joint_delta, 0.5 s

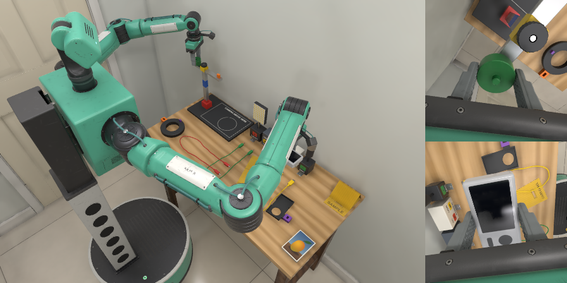R joints 102 80 -95 103 -86 96 -68, 510 -511 307, 0 0 -100, -100 -3 0, 57. L joints 86 38 -78 86 86 -99 -14, 663 226 285, 0 0 -100, -88 -47 0, 49. Torso joints 659. Base. Camera -130 -926 1158, 41 55 -73, 77 -64 -4

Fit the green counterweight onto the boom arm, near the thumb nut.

R500500500500500500500490 L505498503497504492499517 B500500500
